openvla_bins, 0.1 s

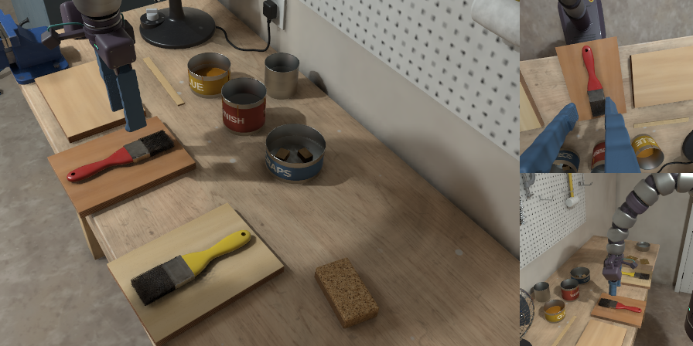R -274 -134 1080, -2 67 74, -55 -63 55, 62. Camera 806, 2 -70 -71

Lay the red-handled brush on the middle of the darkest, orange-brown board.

128 127 127 128 128 128 136
